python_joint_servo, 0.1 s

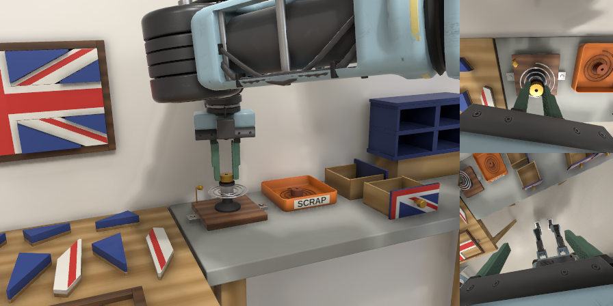R joints 131 0 -66 90 -71 113 -83, 362 59 376, 0 0 -100, 0 -100 0, 110. L joints 105 45 -85 65 85 -87 15, 609 388 86, 0 0 -100, -8 -100 0, 25. Torso joints 433. Camera -129 503 317, 96 -16 -25, -17 -98 -4
right.servo_j([2.283, -0.007, -1.156, 1.566, -1.248, 1.964, -1.440])
right.gripper.move(0.110)
left.servo_j([1.837, 0.785, -1.477, 1.138, 1.482, -1.512, 0.267])
left.gripper.move(0.025)
torso.move(0.433)

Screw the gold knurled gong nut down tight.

right.servo_j([2.284, -0.008, -1.156, 1.565, -1.248, 1.964, -1.441])
left.servo_j([1.855, 0.781, -1.510, 1.132, 1.497, -1.506, -0.238])
left.gripper.move(0.000)
